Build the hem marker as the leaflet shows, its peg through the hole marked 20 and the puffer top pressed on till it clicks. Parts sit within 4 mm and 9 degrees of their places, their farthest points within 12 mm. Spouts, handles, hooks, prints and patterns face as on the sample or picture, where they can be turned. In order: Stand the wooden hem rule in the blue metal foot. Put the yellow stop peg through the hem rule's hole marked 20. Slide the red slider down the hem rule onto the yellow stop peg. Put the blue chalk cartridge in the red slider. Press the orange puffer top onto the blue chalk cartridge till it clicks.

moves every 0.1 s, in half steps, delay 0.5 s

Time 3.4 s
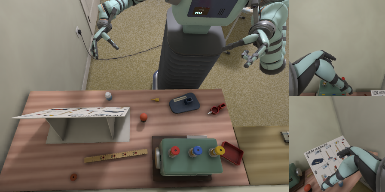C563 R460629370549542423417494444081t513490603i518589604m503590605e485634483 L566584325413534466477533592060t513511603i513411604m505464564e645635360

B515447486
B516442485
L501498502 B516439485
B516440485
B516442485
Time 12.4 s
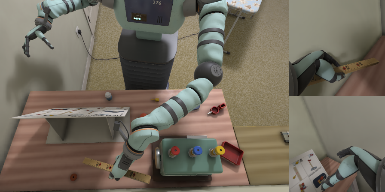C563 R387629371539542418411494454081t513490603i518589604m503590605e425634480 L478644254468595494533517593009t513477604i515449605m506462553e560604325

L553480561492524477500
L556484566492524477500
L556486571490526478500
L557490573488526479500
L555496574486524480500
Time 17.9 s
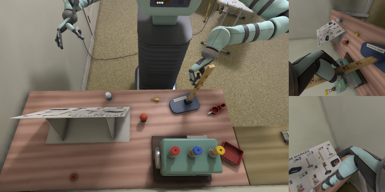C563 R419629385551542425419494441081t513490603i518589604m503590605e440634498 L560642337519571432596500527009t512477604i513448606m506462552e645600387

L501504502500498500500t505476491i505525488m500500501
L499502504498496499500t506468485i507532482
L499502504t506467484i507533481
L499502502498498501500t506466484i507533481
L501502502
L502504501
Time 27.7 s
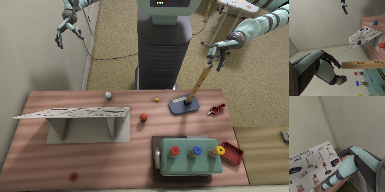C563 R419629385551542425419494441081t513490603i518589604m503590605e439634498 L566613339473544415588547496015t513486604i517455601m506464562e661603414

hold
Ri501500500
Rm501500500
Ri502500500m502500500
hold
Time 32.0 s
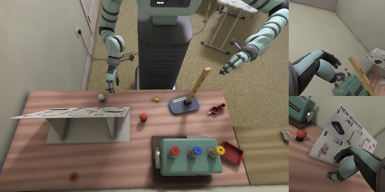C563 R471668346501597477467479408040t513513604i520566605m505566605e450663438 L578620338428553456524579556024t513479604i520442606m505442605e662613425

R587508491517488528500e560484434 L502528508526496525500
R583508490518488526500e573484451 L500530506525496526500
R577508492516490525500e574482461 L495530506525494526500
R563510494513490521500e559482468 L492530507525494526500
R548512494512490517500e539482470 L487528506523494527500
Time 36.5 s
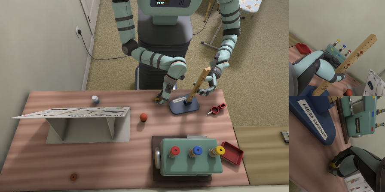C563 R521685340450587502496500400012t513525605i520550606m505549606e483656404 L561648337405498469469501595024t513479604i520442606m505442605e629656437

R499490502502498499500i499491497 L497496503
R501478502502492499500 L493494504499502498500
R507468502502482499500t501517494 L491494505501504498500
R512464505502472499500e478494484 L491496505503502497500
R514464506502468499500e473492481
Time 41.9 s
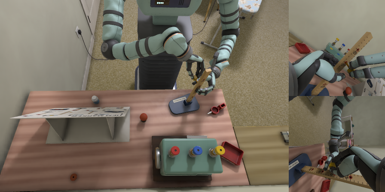C563 R558638345521584450593499536009t513527604i520549605m505549605e465630376 L560647337405500470470501595025t513479604i520442606m505442605e628657437

Li500504499m500503499
Lm500503499
hold
Li500504500m500504499
R500498500 Li499505500
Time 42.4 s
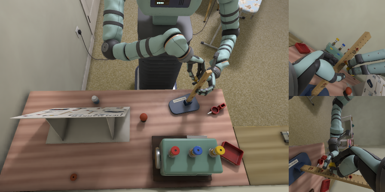C563 R558638344521584450593499536009t514527604i520549605m506549605e465630376 L560647337405500470470501595026t513479605i520441605m505441606e628657437

R500498494 L497496505
R503498489 L496496507i499505499
R503498489 L497496509
R501498489 L496496507m500505498
Li499507498
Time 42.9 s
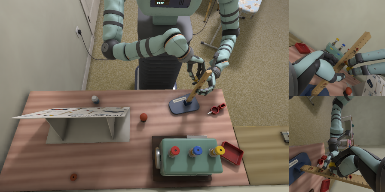C563 R558638344521584450593499536009t514527604i520549605m505548605e465630376 L560647337405500470470501595025t513479605i521441605m506441606e628657437

Li499508498m499507498
Li499508498
L496496507i499509498m499507498
Rt500523490i497486494 Lm500508498
Li500510498m500508497
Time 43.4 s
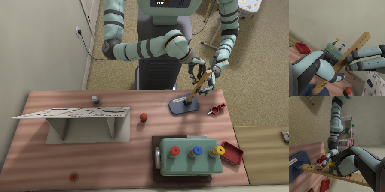C563 R559638342521584450593499536008t514528604i521549605m505548605e466629375 L560647338405500470470501595027t513479605i520440606m506440606e628657438

Lm500509497
hold
Li499510497
Lm500509497
R499500496 L496496507i498510497
L495496510
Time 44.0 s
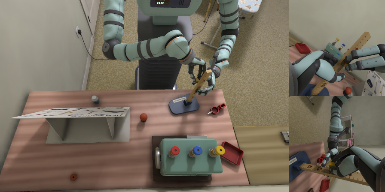C563 R559638342521584450593499536008t514528604i521549605m505548605e466629375 L560647338405500470470501595026t513479605i521441606m505441605e628657438

R499498496
L497496509
hold
R499500498 Li499509498
hold
Rt499523490m500490495
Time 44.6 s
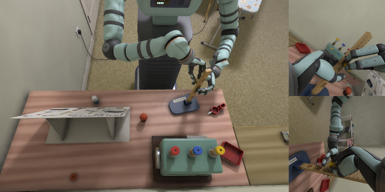C563 R559638342521584450593499536008t514528604i521549605m505548605e466629375 L560647338405500470470501595024t513479605i520442605m506442605e628657438

hold
Li499509498
Lm499508498
hold
Rt499521491i497487494m499491496
R500498500t499518493i497489495m499493497 L498498501
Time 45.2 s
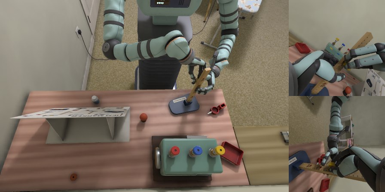C563 R559638342521584450593499536008t514528604i521549605m505548605e466629375 L560647338405500470470501595024t513479605i520443605m506442605e628657438

R499498502t498515495i497490496m500494498 L501498496
Rt499514496i497491497m500495498 L501496496i499507498
Rt499513496i498492497 Li499504499m500504498
Rt500512496 Lm501502499
Ri499493497m500495498 L499498504i500501500m501501499
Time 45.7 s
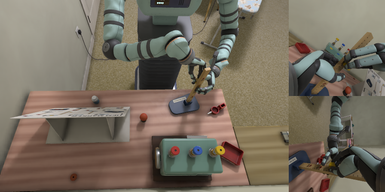C563 R559638342521584450593499536009t513527604i521548605m505549605e466629375 L560647338405500470470501595023t513479605i520444605m505444605e628657438

Rt500511497 Li501500500m501500500
Rm500496498 Lm500499500
Rt500511497i498494498 Lt500496500
L501500502t500494500i500499501m499499501
Rt500511497 L504504499m500499501
L506506498t500495500i500499500
Rt500507498i500496498m499497499 L504506499t500495500
Rt500508498 Lt500495500
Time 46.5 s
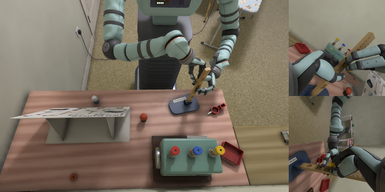C563 R559638342521584450593499536010t512526604i520548605m506549605e466629375 L560647337405500470470501595020t513479605i520446605m506446604e628657437

Rt501509498i499495499m499496499 Lt500495500
Rt501507498i499496499m500497499 L501498502t500498499i500501500m500502499
Lt500494498i499503500m500504499
Lt501490496i499505499m499506498
Lt501487495i499506498m499505498
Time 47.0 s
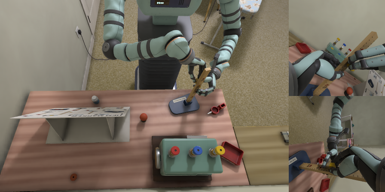C563 R559638342520584450593499536010t512526604i520549605m506549605e466629375 L561649337405500470470501595014t513471605i520445605m506444605e631655436

Lt501487495i499505498m500505498
hold
Rt501510498i499495498m499496498 Lt501485494i500505499m500506498
R499496504t502515495i499492497m499493496 L500496500t502478490i499509497m499509496
Rt502518494i499491496m499492496 L499496498t502477489m499510496
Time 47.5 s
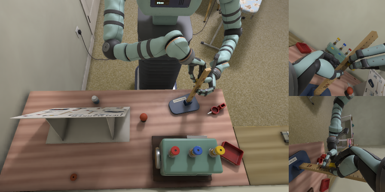C563 R559638342521584450593499536011t512526604i519549605m506549606e466629375 L561649337405500470470501595008t513469604i519448605m505448604e631655436

R498496507t503519493i499490496m499491496 Li499509497
Rt503521492i498489496 Lt503476489
Rt504524490i497488495m500490495
Rt504525490m500489495
hold
hold
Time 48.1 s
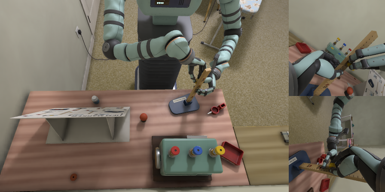C563 R559638342520584450593499536009t512526604i520548605m505548605e466629375 L561649337405500470470501595006t513468604i519450604m505449604e631655436

hold
R497498505501500496500 L501496498
R495498506502500493500
R495496504503500491500
R497496503503500491500 L501496498
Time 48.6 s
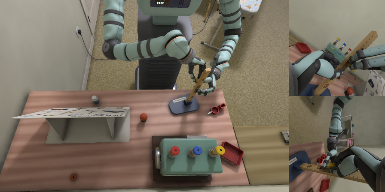C563 R559638342521584450593499536009t512527604i519549605m506548605e466629375 L561649337405500470470501595006t513468604i520450604m505450604e631655436

hold
hold
hold
hold
hold
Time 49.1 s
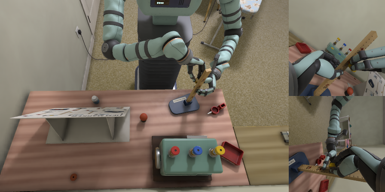C563 R558638342526583451593492536009t512527604i518549605m505548605e465632377 L561649336405500470470501595006t513469604i520450604m505450604e631655435

hold
L499496502
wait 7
R500498500
R501498498
Rt504521492i499489496m499490495
R499496498t503517494i500491497m499492496
hold
R500498500t502517494
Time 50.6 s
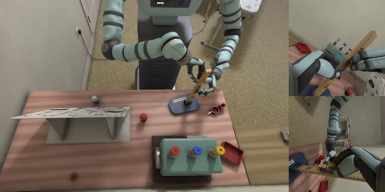C563 R558638342526583451593492536009t512527604i518549605m505548605e465632377 L561649336405500470470501595006t513468604i520449604m505449604e631655435

hold
Rt502518493i498490496 Lt502478489i498511496
Rt502521492i497489496m500491496
Rt502523491i497488495m500490495
Rt502524490i497487495
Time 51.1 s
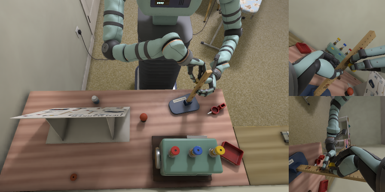C563 R559638342526583451593492536009t514527604i520549605m505548605e465631377 L561649336405500470470501595006t513467604i520448605m505449604e631655435

Rm499489495
hold
L497496505
L498496507
L498496507
L496496507
hold
L498496507
Lt502480491m499512495
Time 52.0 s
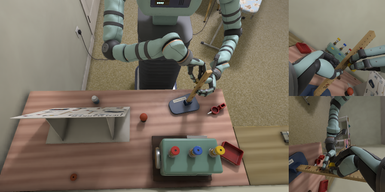C563 R559638342526583451593492536008t514527604i519549605m505548605e465631377 L561649336405500470470501595006t513466604i520448605m505448605e631655436

hold
hold
R498498501501498502500
R496496501502496501500
R496496501504494501500
R496496501504494501500
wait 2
